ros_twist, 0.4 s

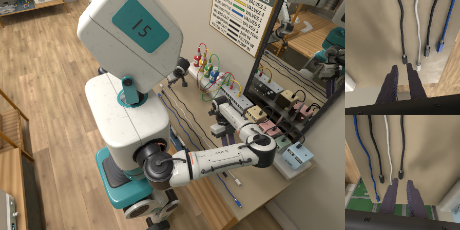R 430 -193 72, 2 -52 -85, 100 -6 5, 20. L 423 387 64, 2 51 -86, -100 -5 -5, 20. Base. Camera -33 -473 942, 29 55 -78, 88 -48 -1

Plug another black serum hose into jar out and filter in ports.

right_twist: {linear: {x: -0.005, y: -0.024, z: -0.056}, angular: {x: -0.14, y: 0.12, z: 0.13}}
right_gripper: {position: 0.020}
left_twist: {linear: {x: -0.013, y: -0.004, z: -0.035}, angular: {x: 0.15, y: 0.11, z: -0.11}}
left_gripper: {position: 0.020}
cmd_vel: {linear: {x: 0.000, y: 0.000}, angular: {z: 0.000}}
